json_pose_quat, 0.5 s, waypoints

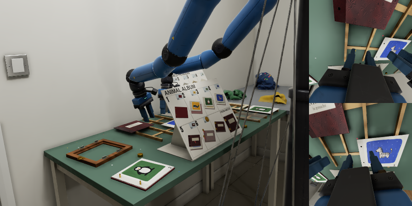R 587 -55 91, -8 16 -98, 6 -98 -16, 53. L 577 86 91, -12 -26 -96, 6 -96 26, 33. Base. Camera -339 917 433, 71 -67 -21, -70 -71 -5
{"right": {"position": [0.587, -0.055, 0.091], "rotation": [0.080, -0.996, -0.035, 0.035], "gripper": 0.053}, "left": {"position": [0.577, 0.086, 0.091], "rotation": [0.131, 0.989, 0.022, -0.065], "gripper": 0.033}, "base": [0.000, 0.000, 0.000]}

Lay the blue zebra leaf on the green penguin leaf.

{"right": {"position": [0.586, -0.053, 0.092], "rotation": [0.079, -0.995, -0.035, 0.039]}, "left": {"position": [0.576, 0.088, 0.091], "rotation": [0.133, 0.989, 0.022, -0.060]}, "base": [-0.007, -0.059, -0.073]}
